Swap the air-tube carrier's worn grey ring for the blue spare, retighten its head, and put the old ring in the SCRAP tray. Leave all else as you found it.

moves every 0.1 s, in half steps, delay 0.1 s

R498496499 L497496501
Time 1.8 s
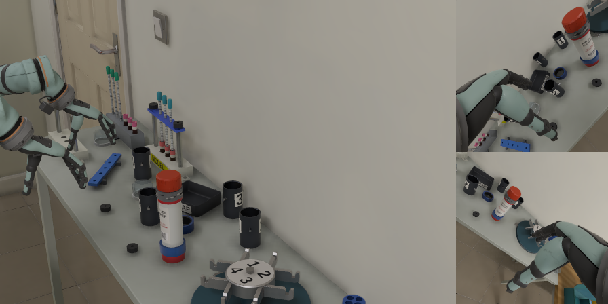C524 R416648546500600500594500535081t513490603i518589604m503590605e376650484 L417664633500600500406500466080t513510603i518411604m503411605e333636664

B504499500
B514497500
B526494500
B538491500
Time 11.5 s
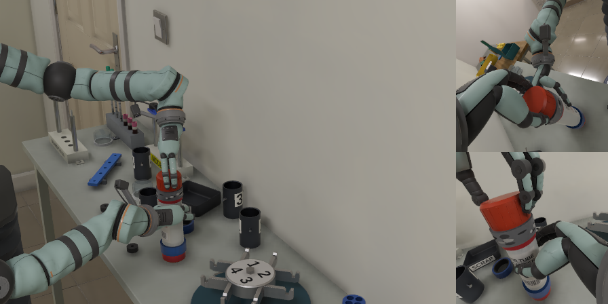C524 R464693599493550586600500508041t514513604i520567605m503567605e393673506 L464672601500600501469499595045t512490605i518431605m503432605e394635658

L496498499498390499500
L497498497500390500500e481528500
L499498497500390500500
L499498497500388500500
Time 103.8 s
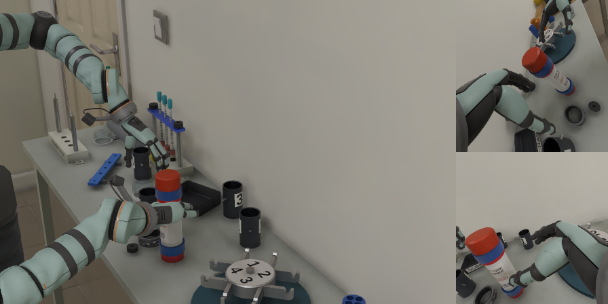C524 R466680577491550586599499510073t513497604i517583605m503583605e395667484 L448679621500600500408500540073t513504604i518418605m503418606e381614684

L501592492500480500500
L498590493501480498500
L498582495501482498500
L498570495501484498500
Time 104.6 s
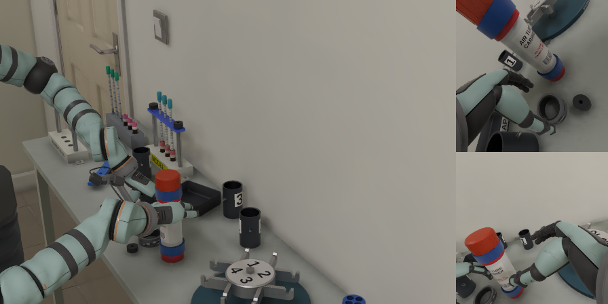C524 R466680577491550586599499510073t513497604i517583605m503583605e395667484 L449707619500600500402500520073t513504604i518418605m503418606e379636675

L498498499
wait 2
L498502499
L500508500
L499516502
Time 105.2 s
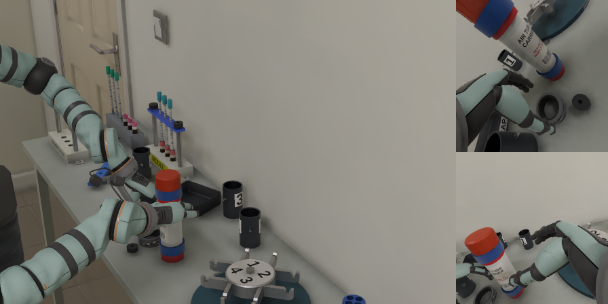C524 R466680577491550586599499510073t513497604i517583605m503583605e395667484 L449708619500600500402500520073t513504604i518418605m503418606e379636674

L499522502t499496500i500503500m500502499
L498526499t499494500i500505500m500504499
L500526500i500505500m500504500
L498524499t500495500i500505500m500505500
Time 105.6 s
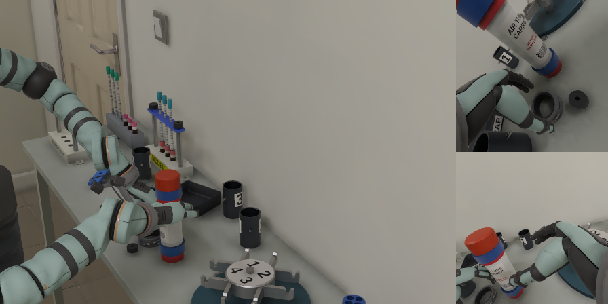C524 R466680577491550586599499510073t513497604i517583605m503583605e395667484 L449713619500600500402500520066t513500604i518422605m503420605e379640672

L498518499t500495500i500505500m500505500
L497512501t500495500i500505500m500505500
L498506499t500495500i500505500m500505500
Lt501500500i501500500m500505500
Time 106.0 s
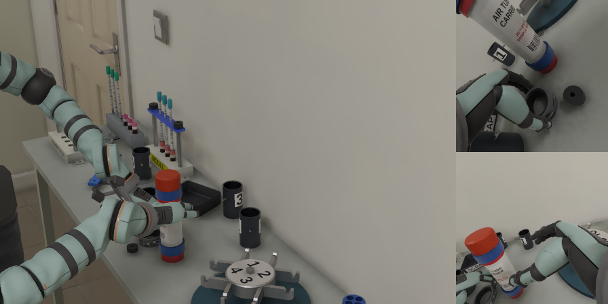C524 R466680577491550586599499510073t513497604i517583605m503583605e395667484 L449717619500600500402500520056t512495604i518427605m503426605e378642671

Lm500505500
L497500501t500490500i500506500m500502500
Lt501472497i499517499m500506499
Lt502458489i499526495m500512497
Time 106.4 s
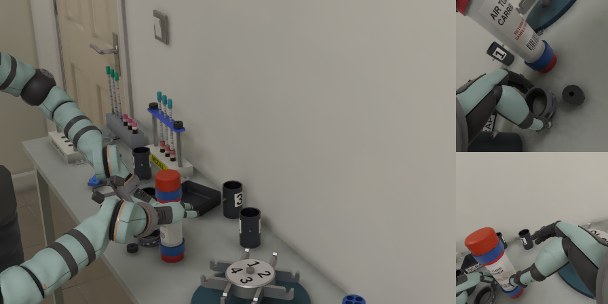C524 R466680577491550586599499510073t513497604i517583605m503583605e395667484 L449718619500600500402500520053t513495604i518428605m503428605e378642671

Lt503456487i499529494m500515497
Lt504456486i499530493m501516497
Lt504457486
L500498500
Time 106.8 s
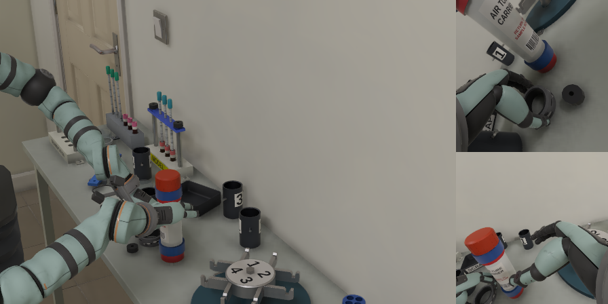C524 R466680577491550586599499510073t513497604i517583605m503583605e395667484 L449718619500600500402500520051t512492605i519429605m503428605e378642671

L504494501
L510488501
L525480507
L544474514500498500500
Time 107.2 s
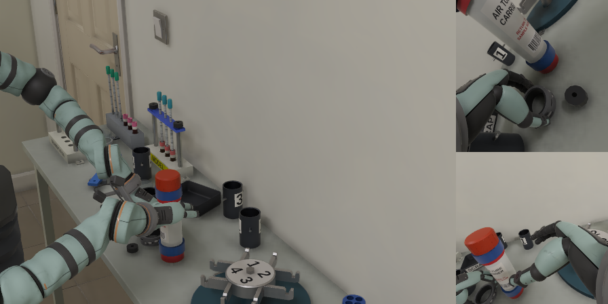C524 R466680577491550586599499510073t513497604i517583605m503583605e395667484 L451716619500600500402500520051t512492605i519429605m504428605e380640670

L557470525
L567466539e541458491
L564464553501498498500e536454496
L554464564501496498500
